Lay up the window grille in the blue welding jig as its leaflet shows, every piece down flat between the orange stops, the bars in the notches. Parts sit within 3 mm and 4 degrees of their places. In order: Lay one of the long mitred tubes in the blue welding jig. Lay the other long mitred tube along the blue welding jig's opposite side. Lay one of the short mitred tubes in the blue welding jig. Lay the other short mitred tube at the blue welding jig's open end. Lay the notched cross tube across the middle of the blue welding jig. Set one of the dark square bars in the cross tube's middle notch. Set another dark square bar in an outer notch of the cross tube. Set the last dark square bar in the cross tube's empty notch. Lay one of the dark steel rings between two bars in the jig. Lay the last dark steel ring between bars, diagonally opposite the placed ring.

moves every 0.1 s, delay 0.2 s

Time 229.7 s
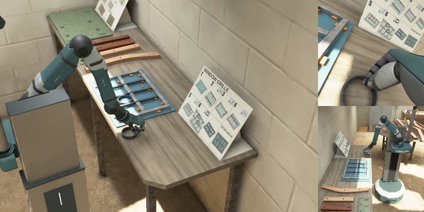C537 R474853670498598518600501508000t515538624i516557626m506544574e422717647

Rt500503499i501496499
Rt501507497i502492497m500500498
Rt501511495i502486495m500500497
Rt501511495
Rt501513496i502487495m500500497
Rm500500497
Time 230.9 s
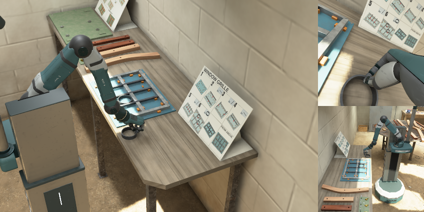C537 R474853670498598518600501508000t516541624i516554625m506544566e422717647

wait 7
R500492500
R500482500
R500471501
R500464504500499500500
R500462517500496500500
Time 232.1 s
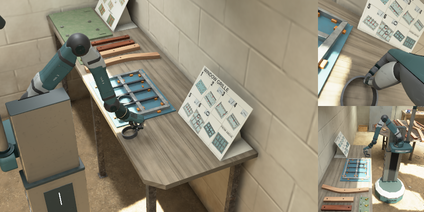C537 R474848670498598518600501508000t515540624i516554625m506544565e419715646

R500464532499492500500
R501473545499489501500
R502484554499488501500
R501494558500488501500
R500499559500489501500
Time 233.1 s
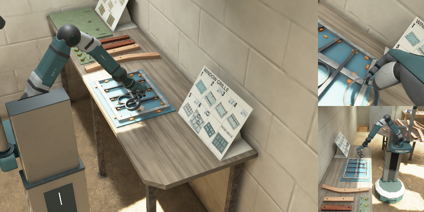C537 R475831714491599514592503540000t514540624i517554625m506544565e408711658

R500503559500491500500
R500502559500492500500
R500503558500493501500
R500503557500493500500
R500504557500493500500
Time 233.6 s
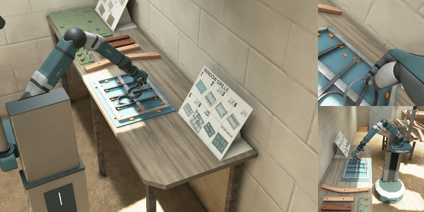C537 R475832745489599511584504554000t514540624i517554625m506544565e411721672

R499506555500493500500
R499509550500494500500
R500512535500496500500
R500513521
R500509509
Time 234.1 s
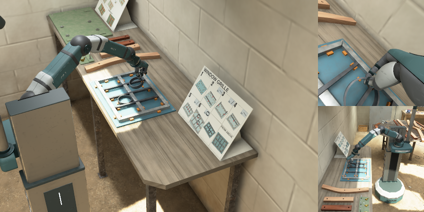C537 R475837774487599507577506564000t514540624i517554625m506544565e413741688

R500503503
hold
hold
R497495490
R493490480499501501500
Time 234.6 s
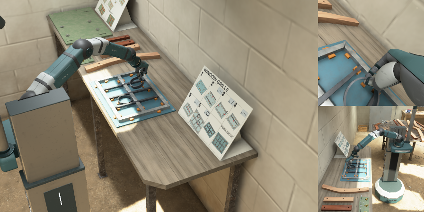C537 R475839776487599508577505564000t514540624i517554625m506544565e414745689

R490484470498502502500
R489483466498502502500
R490485470498502501500
R493489478498501501500
R496494488
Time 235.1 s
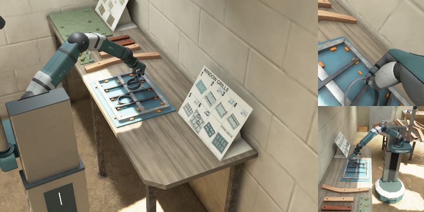C537 R471833763486599507578507562000t514540624i517553625m506544565e411733683

R499498496499500501500
hold
hold
B501500500
B509500496
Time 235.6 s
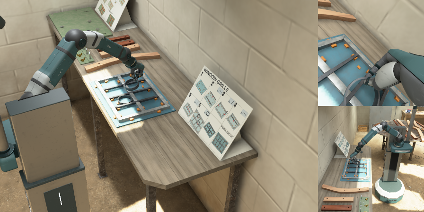C537 R469831759485599506579509561000t514540624i517553625m506544565e409727680

B523500489
B538499482
B549499476
R500500500 B555499474
R501499499 B556499474
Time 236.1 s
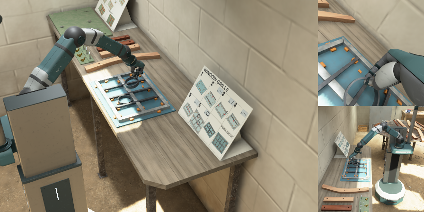C537 R469831765485599506581509558000t514540624i517554625m506544565e407727687

B551499476
B541499480
R500499499 B525500488
hold
hold
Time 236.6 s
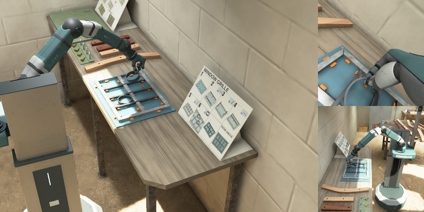C537 R471831780486599507586509551000t514540624i517554625m506544565e402727707

hold
hold
R503509498500501500500
R508517493
R509520492499501500500
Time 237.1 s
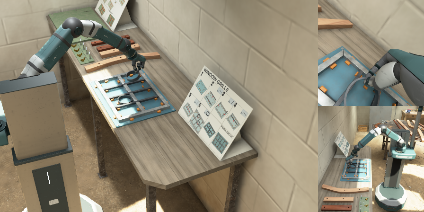C537 R471831781486599508586509551000t514540624i517553625m506544565e401727709

R508517494499501500500
R504510496
R502503498
hold
hold
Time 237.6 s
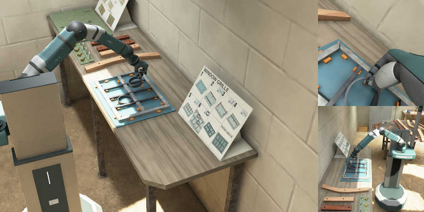C537 R474839778486599507587509549000t514540624i517554625m506544565e405732710

hold
hold
R500499499
hold
hold
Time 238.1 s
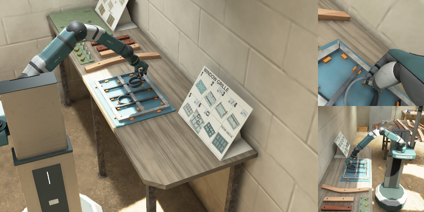C537 R474839777486599507587509549000t514540624i517553625m506544565e405732710

hold
R500504499
R500509499500501500500
R500511499
R500509500
R500508500500500500500
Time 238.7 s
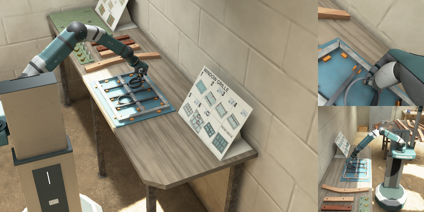C537 R474841777486599507587509549000t514540624i517553625m506544565e406733710

R500508500
R500508500
R500507500501500499500
R500506499502500497500
R499506499502499497500
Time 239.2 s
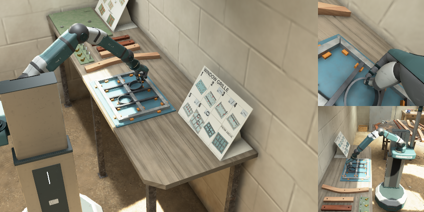C537 R474846777486599507587509549000t514540624i517554625m506544565e407736711

R499506500502499497500
R499506500502500497500
R499505499502500497500
R500504499502500498500
R500503500501500499500
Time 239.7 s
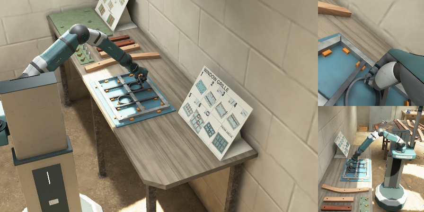C537 R475850777491599511587503550000t514541624i517554625m506544565e407737712

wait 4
Rt503509497i501491497
Rt501503499i500497499
Rt500499500i500501500
Rt500497500i500503500
Rt500495500i500505500
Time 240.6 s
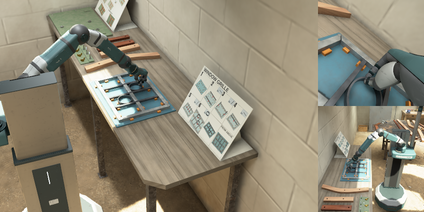C537 R475851777493599513587500550000t513540624i516555626m506544565e407737712

Rt501494500i499506500m500500502
Rm500500504
Rt501497500m500500505
Ri500501500
Rt501499500m500501503
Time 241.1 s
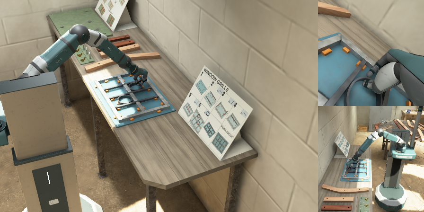C537 R475851777493599513587500550004t514534624i516561625m506544568e407738712

Rm500500502
Rm500500502
Rm500500502
R500499500t500493501i499506500
R500493500t500481501i499518500m500500502
R499484499t500477500i499522500
R496474497m500499501
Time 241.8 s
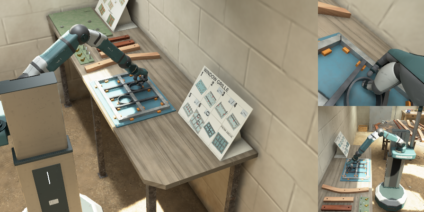C537 R475850777493599513587500550009t515530624i515564625m506544573e407737712

R492466493
R485461486t500497500
R479458480500500500500
R475459478
R475463478
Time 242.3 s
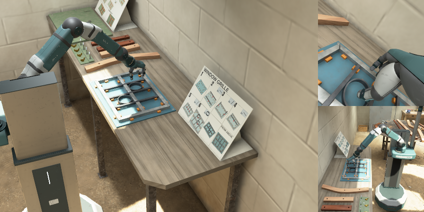C537 R470834773493599513587499549039t515509624i515584625m506543574e402726707

R480471483
R486480488
R493490494
R498497498
hold
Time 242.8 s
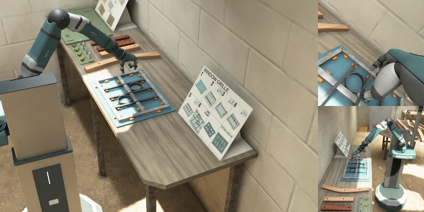C537 R460819764494599513587499549039t515509625i515584625m506543574e390710696

hold
hold
hold
hold
hold
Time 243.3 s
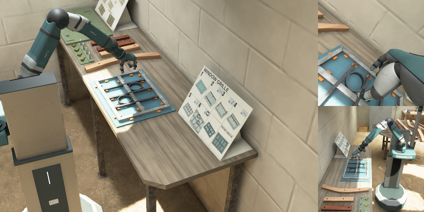C537 R460818764493599513587500549039t515509625i515584625m506543574e389710696

hold
hold
hold
hold
hold
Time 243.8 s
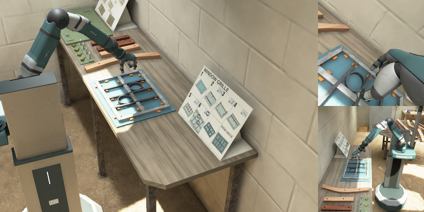C537 R460818764493599513587500549039t515509625i515584625m506543574e389710696

done
